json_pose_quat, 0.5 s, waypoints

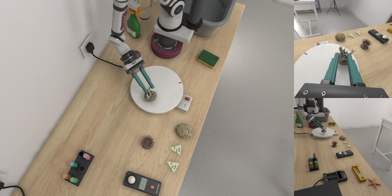R 331 39 125, 37 75 -55, 90 -44 0, 24. Camera 729 202 983, -38 -16 -91, -41 91 1
{"arm": {"position": [0.331, 0.039, 0.125], "rotation": [0.253, -0.747, -0.465, -0.403], "gripper": 0.024}}

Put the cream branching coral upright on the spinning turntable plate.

{"arm": {"position": [0.331, 0.043, 0.101], "gripper": 0.021}}
